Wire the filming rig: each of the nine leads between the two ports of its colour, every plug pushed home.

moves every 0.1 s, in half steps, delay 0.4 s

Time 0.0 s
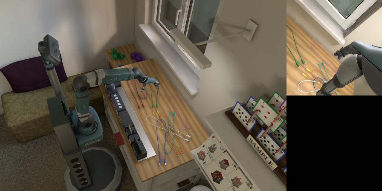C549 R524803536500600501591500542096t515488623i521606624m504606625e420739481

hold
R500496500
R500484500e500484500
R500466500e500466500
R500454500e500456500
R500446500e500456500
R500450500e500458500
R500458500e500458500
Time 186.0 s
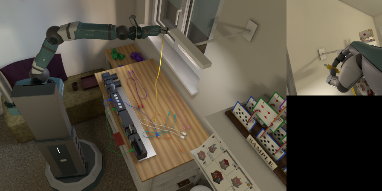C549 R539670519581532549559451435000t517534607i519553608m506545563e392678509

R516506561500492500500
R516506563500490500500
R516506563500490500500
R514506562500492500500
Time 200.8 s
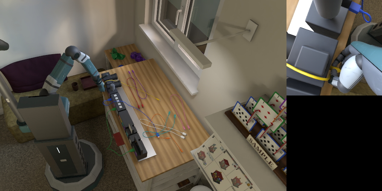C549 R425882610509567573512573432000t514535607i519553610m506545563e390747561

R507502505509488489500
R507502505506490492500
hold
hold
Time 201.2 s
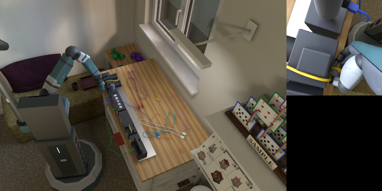C549 R426882610510569572507571430000t511536606i519553610m506545563e390747561

R503502500
hold
hold
hold
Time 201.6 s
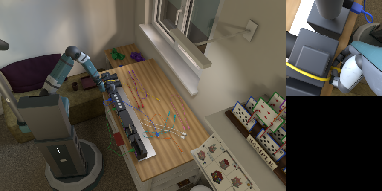C549 R426882610509566575514573433000t512536606i519553610m506545563e390747561

R502500499
hold
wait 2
Rt509526482
Rt508523486i505478481m500500501
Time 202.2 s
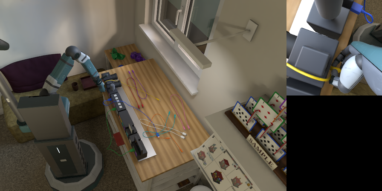C549 R426882610509566575514573434000t512535607i519553610m506545563e390747561

Rt507511494i502492491m500499505
Rt505496499i499509497m500501507
Rt504492500i498514498m500499509
Rt504490501i498515499
Rt503491502i499509501
Rt503494500i500502500m500500502
R500500503
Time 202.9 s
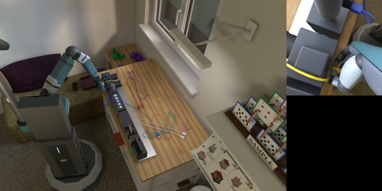C549 R426882610509566575514573434000t513535607i519554609m506544566e390747561

R503496503t502499499
R504492502t502500500
R500482494
R494474487500502500500t503501500
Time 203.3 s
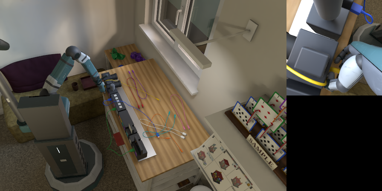C549 R426882610509566575514573434017t517524607i517568608m506544573e390747560

R484462479t502501500
R475452477500498500500
R470444481500490497500t499502500
R471442485500482494500t498501500
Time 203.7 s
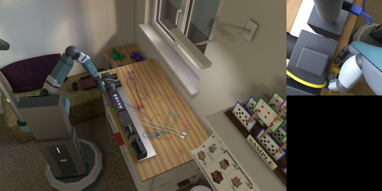C549 R426880609509566575515573434016t517524606i517567607m506544574e389746559

R481444493499472490500t498501500
R490448501500460484500
R497450505500452479500
R501452507500450476500
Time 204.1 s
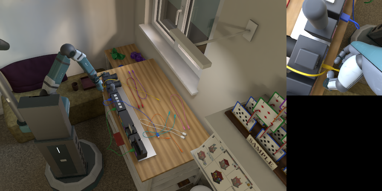C549 R422872605509565575516574434015t519525606i517567607m506544574e384737553

R502452509497450476500
R502452509497452476500
R502452509497452473500
R502452509496452471500
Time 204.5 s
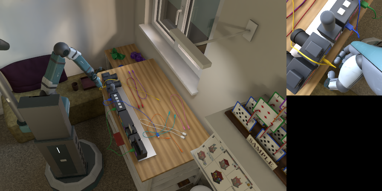C549 R418859604494565576542570443014t517527606i517567607m506544574e378729545

R502452509495452473500
R501452510493454471500
R499454508493456471500
R499456508493458471500
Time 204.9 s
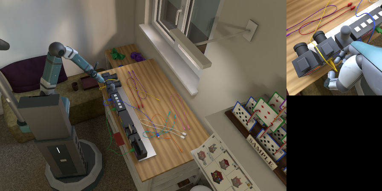C549 R418848606480569570573558463014t517527606i517567607m506544574e373725539

R499466508493466477500
R498476507495476483500
R498486504498488491500
hold
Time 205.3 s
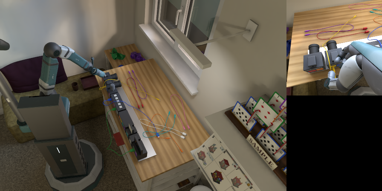C549 R419839607474576559590542487014t517527606i517567607m506544574e368721533

hold
R500502500500500500500
hold
R500500500 B500500499
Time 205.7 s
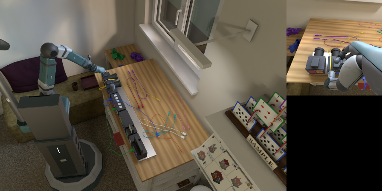C549 R419833608473583550596527507014t517527606i517567607m506544574e366720530

B500500492
B500500479
B500500465
R503500500 B500500453
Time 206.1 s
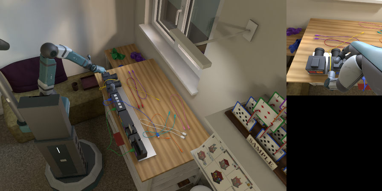C549 R419833608473583550596527507014t517527606i517567607m506544574e366720530

B500500443
R502500499 B500500434
B500500429
B500500426
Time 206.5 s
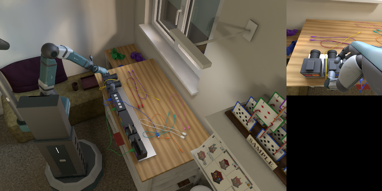C549 R425833604476583551596527502014t517527606i517567607m506544574e367720529

B500500426
B500500428
B500500432
B499500439
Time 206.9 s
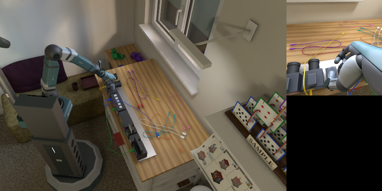C549 R445833587487583555595527483014t517527606i517567607m506544574e374720525

B499500449
B500500460
R500500500 B500500474
B500500487
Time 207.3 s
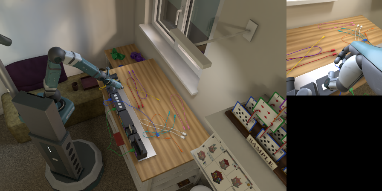C549 R463833565499583556589527463014t517527606i517567607m506544574e380720519

R498500501 B506500497
B520500501
B534500502
B540500502
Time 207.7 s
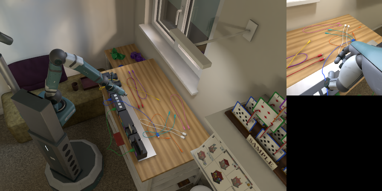C549 R471833550506583556584527452014t517527606i517567607m506544574e383720515

B535500502
B521500502
hold
hold
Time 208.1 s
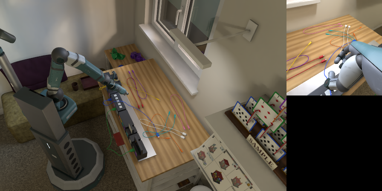C549 R473832554506582556583527452014t517527606i517567607m506544574e386720522

hold
hold
R503502503 B500500500
R513508502496494498500
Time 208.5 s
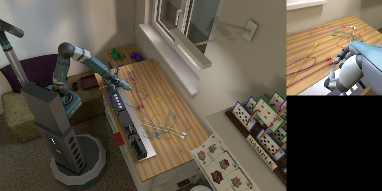C549 R479833566506583556584527452014t517527606i517567607m506544574e391720531

R531520505490484495500
R554534513482474492500
R571544517475464490500
R577546518471458488500
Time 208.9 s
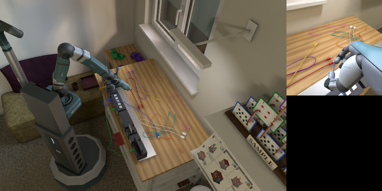C549 R478833566506583556584527452014t517527606i517567607m506544574e391720531

R578542519470456487500
R575538519470454484500
R572536519470454484500
R571536517468454485500
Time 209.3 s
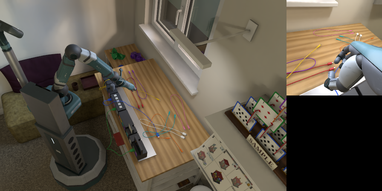C549 R489840568501589546592517466014t517527606i517567607m506544574e403725534

R571536517468454485500
R570534519468456485500
R571534520467456484500
R570536519467454484500
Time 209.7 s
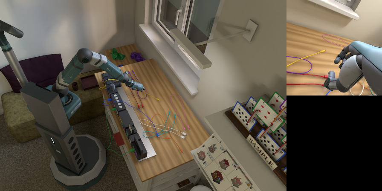C549 R505849571498597524600503497014t517527606i517567607m506544574e417735539

R568536520467456484500
R567536521470458484500
R565540520470460484500
R564550518474464486500
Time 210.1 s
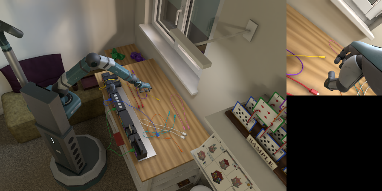C549 R521856574504600500595496531014t517527606i517567607m506544574e428747543

R563560517479472489500
R557568516485480492500
R549568513489486494500
R538554509492490494500
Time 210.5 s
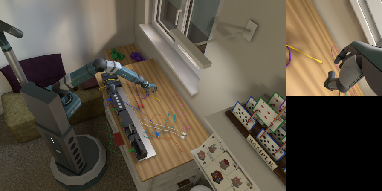C549 R536865578518596480580497560014t517527606i517567607m506544574e437762546

R524536506496494495500
R511516504
hold
hold
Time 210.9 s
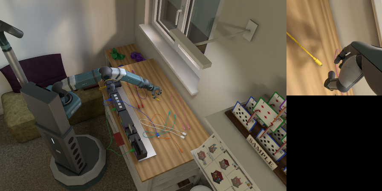C549 R549878581528592471569502572014t517527606i517567607m506544574e444783549

R500500500500500500500
hold
hold
R498508507500498500500
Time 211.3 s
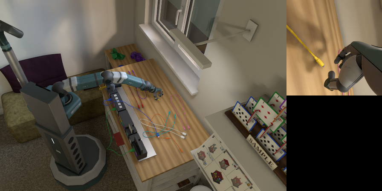C549 R552883581530591470567502574014t517527606i517567607m506544574e445792549

R495518512
R495528518500498500500
R493534519500496500500
R493534514
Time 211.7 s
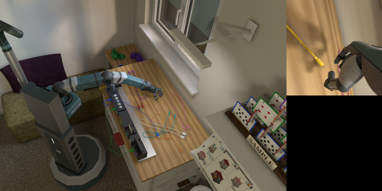C549 R552883582530591470567502574014t517527606i517567607m506544574e445792549

R498530507
R500522503
R498514501
hold
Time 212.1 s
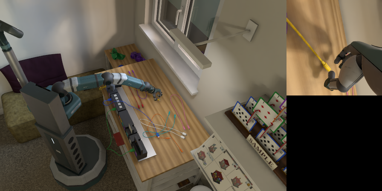C549 R551890585531590470565503576014t517527606i517567607m506544574e445797551

R500502500
hold
hold
Rt500505500i500496500
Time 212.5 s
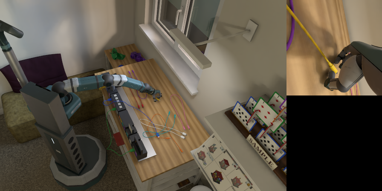C549 R550894586531591471565503576014t517527606i517567607m506544574e445801551

hold
Ri500495500
Ri500495500
Rt500501500
Rt500501500i500495500
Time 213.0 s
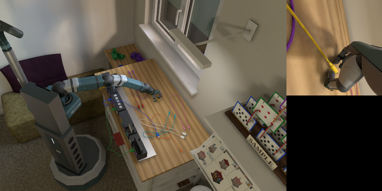C549 R551894586531590471565503576013t517527606i517567607m506544574e445802551

Rt500502500i500495500
Rt500503500
Rt500504500i500495500
Rt500501500i500499500
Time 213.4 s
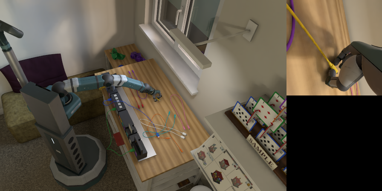C549 R551894586531590471565502576006t517532606i518561608m506544574e445802551

Rt501501499i501498499m500500499
Rt501503497i501496497m500500497
hold
R500500500498496494500t500504498i500495498m500500497
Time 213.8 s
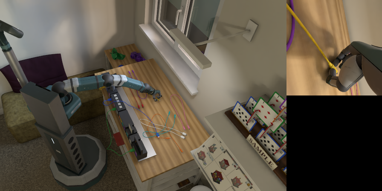C549 R551894586531590471565502576001t517534607i518557608m506544574e445802551

R498500501495490488500m500500497
R497502500491484481500t500503499i501496498m500500497
R497502500486480475500t500502499i501497498m500500497
R497504500485478474500m500500497
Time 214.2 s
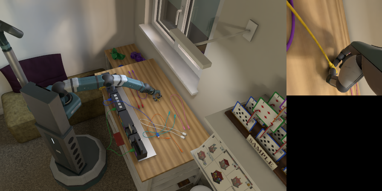C549 R551894586531590471565502576001t518534606i519556608m506544572e445802551

R496504501483478475500
R497504500486484478500
R499504498491490484500t500503499i500496498
R499504498495494491500m500500499
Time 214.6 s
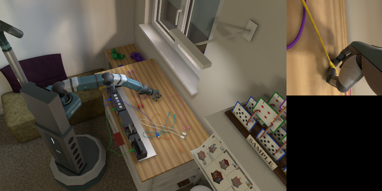C549 R551894586546583469556499583001t518534606i519556608m507544568e445797552

Rt500504499i501495498m500501498
hold
Rm500501498
Rt500505498i501494497m500500499
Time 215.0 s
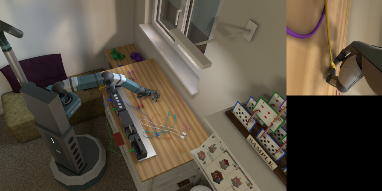C549 R551893586562572468546499589001t518534606i519556608m507544566e445796552

Rt501510495i502490494
Rt501514493i502486492
R499504498i502486491
Rm500500499
